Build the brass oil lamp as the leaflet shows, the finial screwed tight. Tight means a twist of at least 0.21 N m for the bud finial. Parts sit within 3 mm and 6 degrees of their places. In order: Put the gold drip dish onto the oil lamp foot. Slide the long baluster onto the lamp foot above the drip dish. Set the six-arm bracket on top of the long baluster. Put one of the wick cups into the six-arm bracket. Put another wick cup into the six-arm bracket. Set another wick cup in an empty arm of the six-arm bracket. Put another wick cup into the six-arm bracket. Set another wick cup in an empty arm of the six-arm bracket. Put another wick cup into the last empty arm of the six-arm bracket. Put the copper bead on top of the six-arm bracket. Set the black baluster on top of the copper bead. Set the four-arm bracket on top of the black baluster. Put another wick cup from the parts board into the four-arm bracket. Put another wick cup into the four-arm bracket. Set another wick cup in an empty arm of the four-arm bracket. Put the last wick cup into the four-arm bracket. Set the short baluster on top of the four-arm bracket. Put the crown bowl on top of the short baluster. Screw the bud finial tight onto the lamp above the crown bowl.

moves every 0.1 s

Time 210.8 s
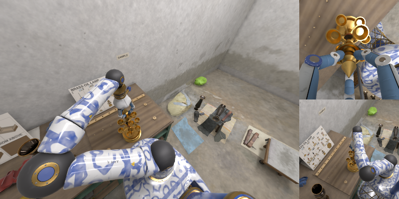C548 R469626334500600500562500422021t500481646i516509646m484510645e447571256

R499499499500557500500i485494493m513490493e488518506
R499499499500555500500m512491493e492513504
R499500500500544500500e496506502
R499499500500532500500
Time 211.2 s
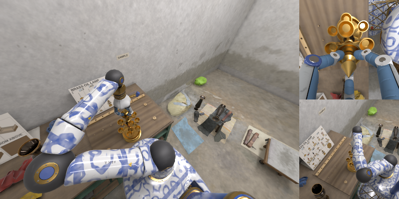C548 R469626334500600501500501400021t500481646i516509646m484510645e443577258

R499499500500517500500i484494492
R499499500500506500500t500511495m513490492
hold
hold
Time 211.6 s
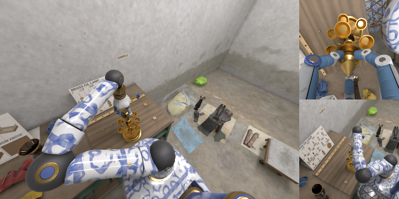C548 R469626334500600501483501401021t500481646i516509646m484509645e442579259

R499499500500498500500t500509496i488495494m510493494
R499499500500495501500t500503499i496498499m504497499
R499499500500486501500t500499500i501500500m499500500
R499499500500474500500t500499500i501501500m499501500
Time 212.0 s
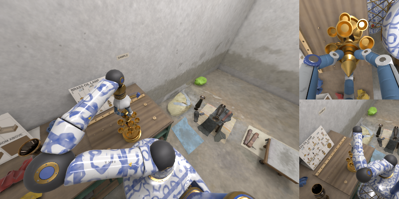C548 R469626334499600500492500400023t500480647i517510646m483510646e443577258

R499500500500460500500t500499500i501501500m499501500e514479492
R500500500500449500500t500498500i501501500m498502500
R501499500500444500500t500496500i504502500m496502500
R501499500501443500500t500496500i505502500e525469493
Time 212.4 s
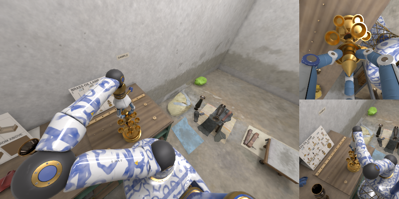C548 R469626334499600500559500419029t500477647i519512647m481511646e452565255

R500500500501444500500t500497500m497502501
R500500500500444500500i502501500
R500499500500444500500m498501501e531471499
R500499500501443500500
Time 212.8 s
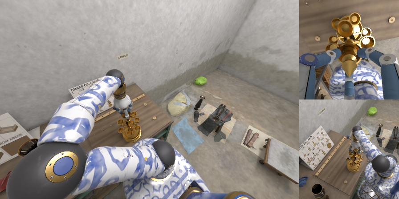C548 R469626334499600500600501502036t500474647i523513647m478513647e464552254

R500500500501443500500
R500500500500444500500e536475507
R500499500500444500500
R500499500500444500500
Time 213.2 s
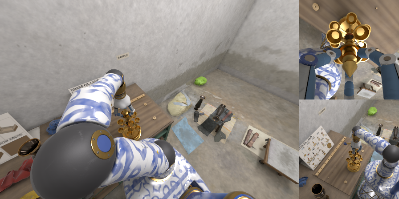C548 R469626334499600500564500577036t500474647i523513647m477513647e480541257

R501500500500444500500e536481514
R500500500500444500500
R499499500500444500500
R500499500500444500500e528491515
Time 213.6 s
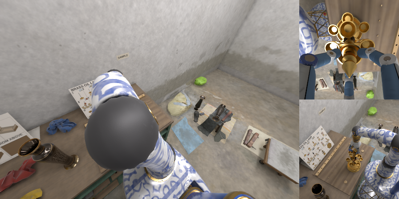C548 R469626334500600500495500600036t500474647i523513647m477513647e497533264

R501500500500444500500
R500500500500444500500
R500500500500444500500e514497509
R500500500500444500500
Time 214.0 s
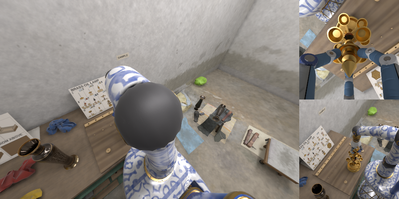C548 R469626334500600500415500553036t500474647i523513647m477513647e505531269

R499500500500444500500
R500500500500444500500
R500500500500444500500
R500500500500444500500t500503500i498499500m503498500e502500501
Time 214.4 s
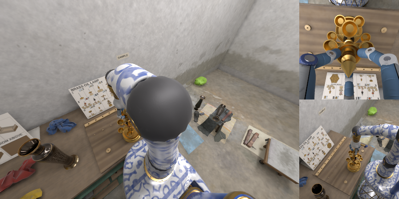C548 R469626334500600500404500472036t500474647i523513647m477513647e509531271

R500499500500444500500t500505500i496498500m505497500
R500499500500445500500t500505500i496498500m505497500
R500500500500455500500t500504500i496498500m504498500
R500500500501470500500t500503499i497498499m504498498
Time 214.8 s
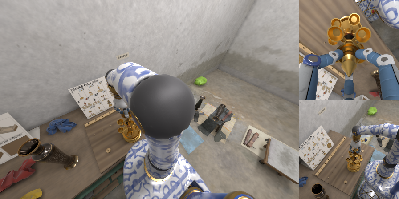C548 R469626334500600499447499415026t500479647i519511647m482510647e510531272

R500500499501495500500t500510495i488493494m513493493
R500500499500519500500t500516492i481489489m520489488
R501499500500538500500t500514493i484491491m518491490
R501499499500551500500t500517491i481490488m521489487
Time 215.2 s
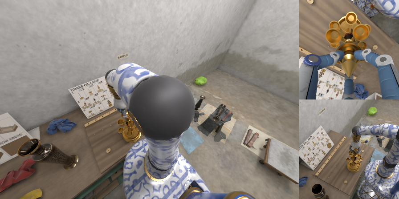C548 R469627334500600500421500438021t500481645i516509645m485509646e510531271

R500499499500556500500i480489487m521488486e494500497
R500499499499557500500t500517491i480489487m522488486
R500499499499558500500t500518491i479488487m523488485
R500499499500557500500t500519490i478487486m524487484e493502494
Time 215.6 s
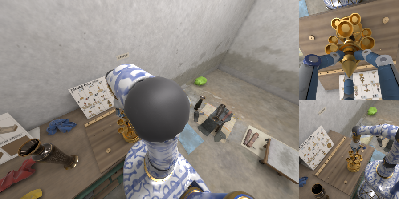C548 R469627334500600500400500508020t500481645i516509645m484508645e508531271

R500498498500557500500
R500498498500557500500
R500499499500557500500e487502492
R499499499500557500500
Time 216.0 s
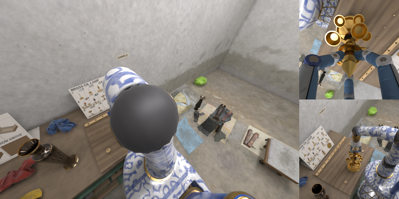C548 R469627334500600500450500586020t500482645i516510645m485508645e503532268

R499498499500557501500t500517491m523487485e478505487
R499498499500557501500
R499499499500557500500e468511483
R499499499500556500500i479487486
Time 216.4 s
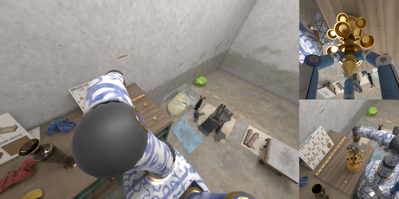C548 R469627334500600500532500595020t500482645i516510645m485509645e493535262

R499498499500556500500
R499499500500556500500e461521485
R499499500500556500500
R499499500500556500500m522488486
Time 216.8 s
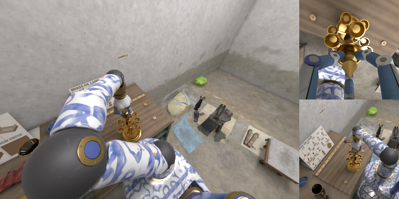C548 R469627334500600500592500538020t500482645i516510645m485509645e476543256

R500499500500556500500e463527493
R500499500500557500500
R500499500500556500500
R500499500500556500500e468531500
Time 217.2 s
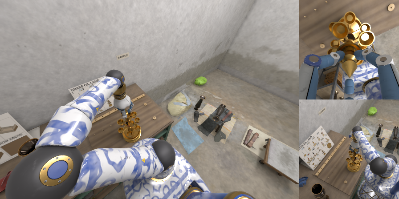C548 R469627334499600500590501456020t500482645i517509645m485509645e461555254

R500499500500557500500
R500499500500557500500
R501499500500556500500e474532507
R501499500500554500500
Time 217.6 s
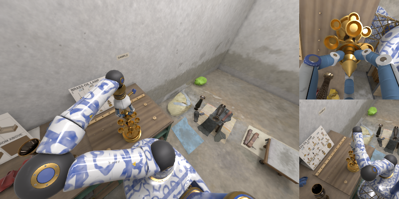C548 R469627334499600501526501404020t500482645i517509645m485509645e449569255

R501499500500545500500
R501499500499533500500
R501499500499517500500
R501499499500505500500
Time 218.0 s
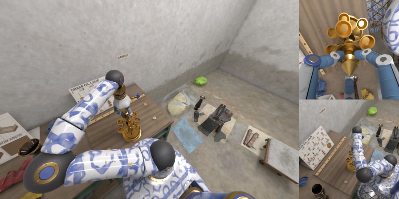C548 R469627334500600500486500401020t500482645i517509645m485509645e444577258

Rt500515493i480490488m518489489
Rt500512494i483492491m515491491
Rt500510495i486493493m513492493
Rt500504498i495497498m505497498
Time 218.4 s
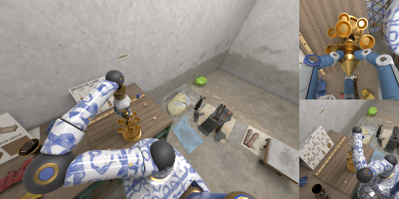C548 R469627334500600501486501401021t500481646i517509645m485508645e444577258

R501499500500496500500t500500499i501500500m500501500e500500501
R501499500500486500500t500499500m500501500e503495499
R501499500500475500500t500499500i502501500m499501500
R501499500500461500500t500498500i502501500m499501499
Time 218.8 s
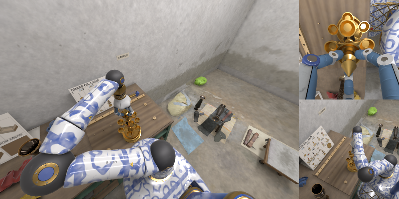C548 R469626334499600500513500401026t500479646i519510645m482509646e445574257

R500499500500449500500t500497500i503501500m498502499e520472492
R500500500500444500500t500498500
R500500500500444500500t500498500m497502500
R500499500501444500500i501501501m497502501e528470495
